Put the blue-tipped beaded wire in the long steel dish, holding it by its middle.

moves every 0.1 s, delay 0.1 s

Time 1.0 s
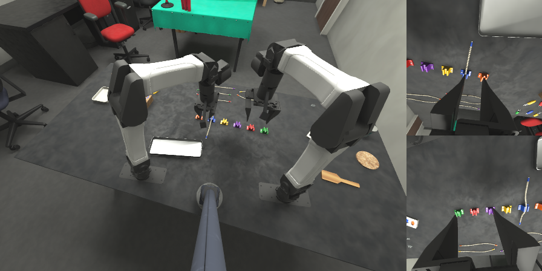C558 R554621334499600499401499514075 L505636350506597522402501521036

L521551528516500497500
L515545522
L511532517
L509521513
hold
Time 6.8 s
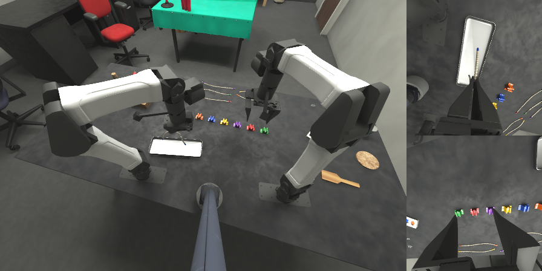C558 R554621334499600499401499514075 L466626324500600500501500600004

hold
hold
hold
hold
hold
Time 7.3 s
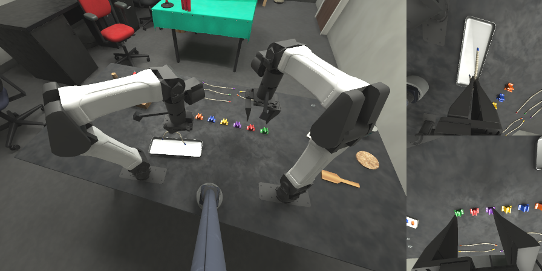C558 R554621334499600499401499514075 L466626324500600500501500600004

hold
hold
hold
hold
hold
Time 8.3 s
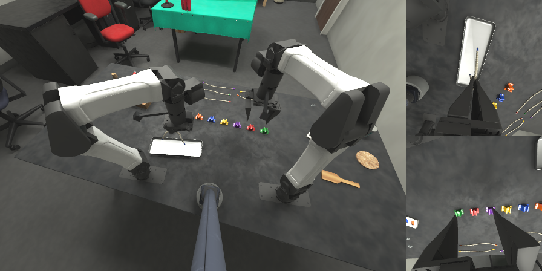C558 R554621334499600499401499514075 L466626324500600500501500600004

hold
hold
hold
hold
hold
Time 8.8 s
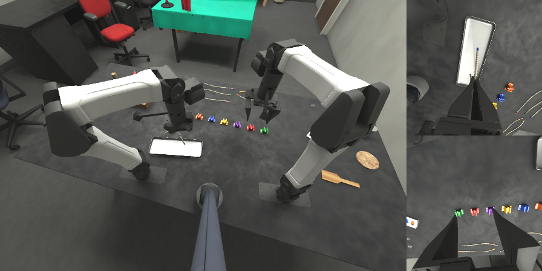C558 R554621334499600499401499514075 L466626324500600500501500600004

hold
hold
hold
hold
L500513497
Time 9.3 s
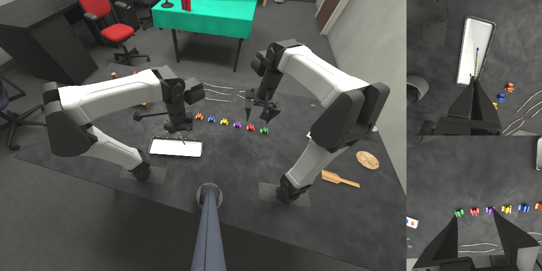C558 R554621334499600499401499514075 L466626324500600500501500600004

L498524496
L495536496
L493543497499502498500
L494545500
L495546502500502496500
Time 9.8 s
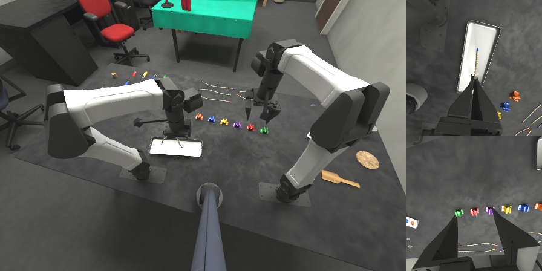C558 R554621334499600499401499514075 L463636322497600497502503600004

L498547504
L501547505501502495500
L505543506
L507539507
L508532507
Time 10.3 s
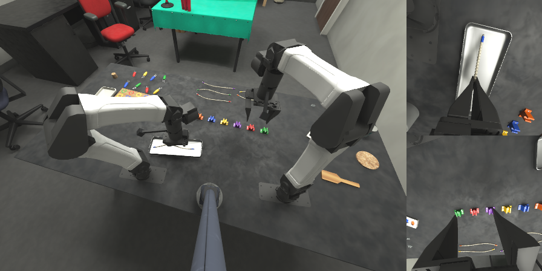C558 R554621334499600499401499514075 L459651321496600496503504600004

L508526506
L506518505
L505512504
hold
hold
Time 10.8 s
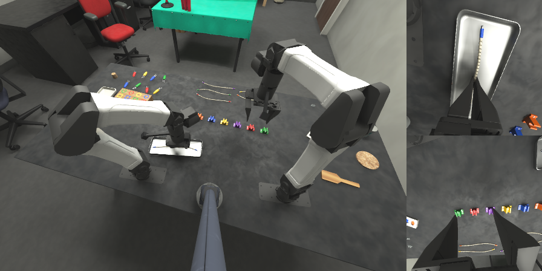C558 R554621334499600499401499514075 L461657323499600498503502600004

hold
hold
L498506498498500500520
hold
hold
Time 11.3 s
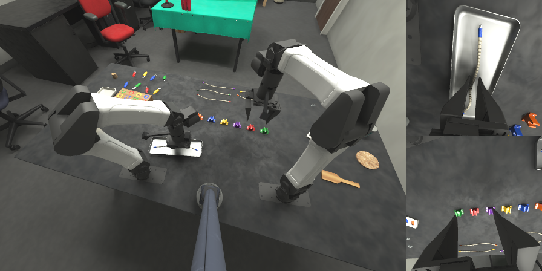C558 R554621334499600499401499514075 L462658323500600499503501600024

L498505498
L499500498
L499488498
L499472498498500500512
L500453499
L503437500499500499527
L502430500
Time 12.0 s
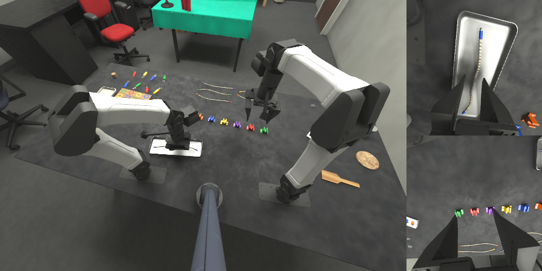C558 R554621334499600499401499514075 L461654323499600498503502600036

L496432496498500500520
L492441491
L489453489
L489468489
hold
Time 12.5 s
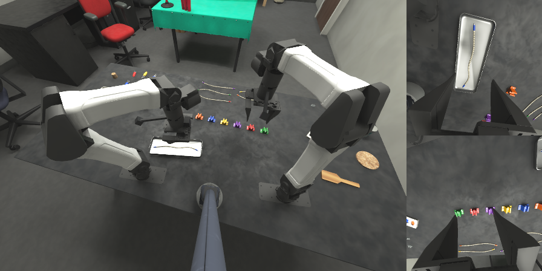C558 R554621334499600499401499514075 L464633325503600501503499600075

hold
hold
hold
hold
L502494499
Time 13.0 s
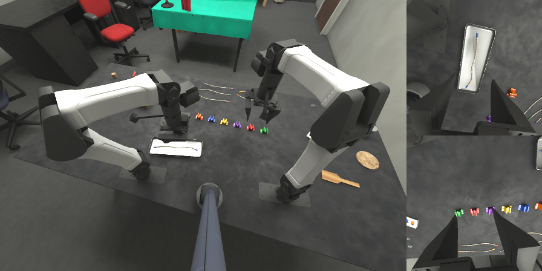C558 R554621334499600499401499514075 L461629323498600497503503600075

hold
hold
hold
hold
hold
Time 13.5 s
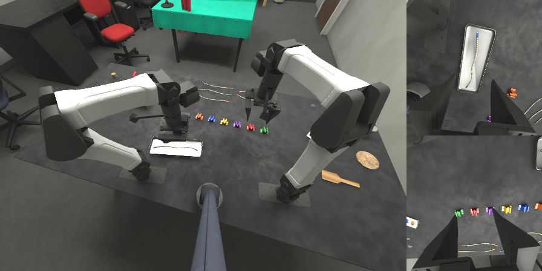C558 R554621334499600499401499514075 L461629323498600497503503600075

hold
hold
hold
hold
hold
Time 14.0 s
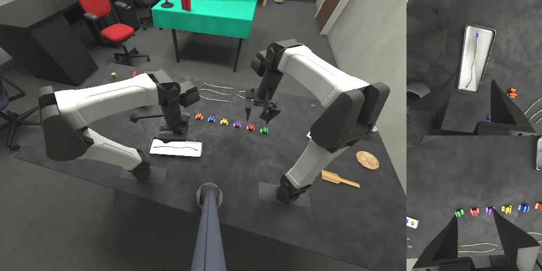C558 R554621334499600499401499514075 L461629323498600497503503600075

done
